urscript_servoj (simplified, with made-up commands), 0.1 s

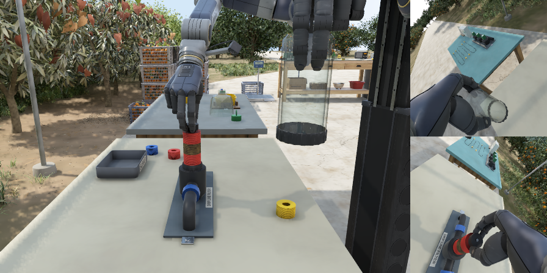R joints 23 100 -116 88 99 -29 5, 515 4 192, 0 -1 -100, 54 84 -1, 22, tips 15 28 124, 24 67 125, 6 64 125, -10 43 56, -22 42 51. L joints 67 102 -79 102 66 -99 89, 481 379 356, 0 0 -100, -54 -84 0, 50, tips 16 -14 124, 24 -78 125, 6 -78 125, -10 -43 56, -22 -41 51. Torso joints 689. Base. Camera 717 707 369, -31 -91 -27, -95 32 -1
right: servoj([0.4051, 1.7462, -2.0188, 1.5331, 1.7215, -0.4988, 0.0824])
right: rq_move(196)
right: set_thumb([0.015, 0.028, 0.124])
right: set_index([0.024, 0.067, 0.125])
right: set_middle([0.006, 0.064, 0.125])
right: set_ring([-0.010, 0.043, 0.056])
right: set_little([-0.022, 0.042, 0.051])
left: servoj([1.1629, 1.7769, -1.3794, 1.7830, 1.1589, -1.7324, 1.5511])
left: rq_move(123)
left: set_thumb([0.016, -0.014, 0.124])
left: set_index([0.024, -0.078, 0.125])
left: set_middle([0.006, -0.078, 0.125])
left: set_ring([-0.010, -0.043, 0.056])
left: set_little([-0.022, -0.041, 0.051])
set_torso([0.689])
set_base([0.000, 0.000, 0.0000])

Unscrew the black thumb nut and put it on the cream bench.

right: servoj([0.4547, 1.5432, -1.8007, 1.4279, 1.8161, -0.7316, -0.4063])
right: rq_move(236)
right: set_thumb([0.018, 0.058, 0.112])
right: set_index([0.022, 0.052, 0.121])
right: set_middle([0.006, 0.051, 0.120])
right: set_little([-0.021, 0.041, 0.051])
left: servoj([1.1661, 1.7694, -1.3874, 1.7891, 1.1510, -1.7264, 1.5558])
left: rq_move(163)
left: set_thumb([0.021, -0.064, 0.105])
left: set_index([0.021, -0.050, 0.117])
left: set_middle([0.005, -0.051, 0.116])
left: set_little([-0.021, -0.041, 0.051])
set_torso([0.694])
set_base([0.000, 0.000, -0.0003])
